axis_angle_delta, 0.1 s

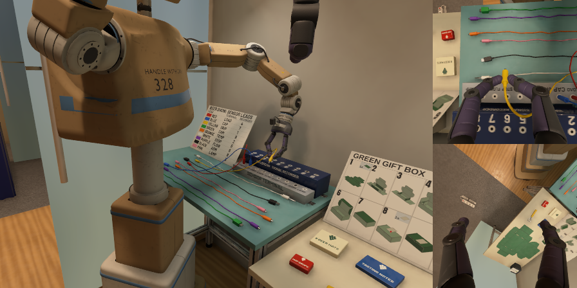R 418 -398 1373, 0 0 -100, 0 100 0, 126, tips 0 -74 146, 0 74 147. L 382 346 1005, -21 -39 -90, -84 54 -4, 6, tips 0 12 146, 0 -11 147. Base. Camera 413 -678 1352, -25 92 -29, 96 27 3

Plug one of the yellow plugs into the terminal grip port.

right position: 0.0 0.0 0.0; rotation: 0.23 0.31 -0.92 0.1
left position: -1.6 2.5 0.4; rotation: 0.57 -0.40 -0.72 16.7; gripper: 0.0; thumb: 0.0 -1.9 -1.0; index: 0.0 2.9 -1.7
base: 0.0 0.0 0.0
